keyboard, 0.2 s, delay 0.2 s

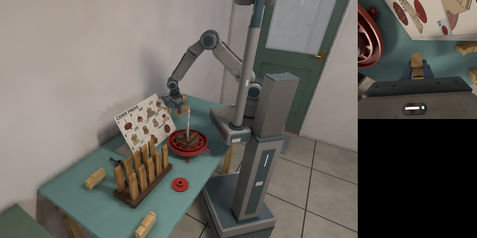R 6 751 1324, 17 98 10, -50 0 87, 26. Base. Camera 894, 1 53 85, 100 -1 0

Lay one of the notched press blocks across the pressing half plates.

> a18 r10 s43 e11 x26
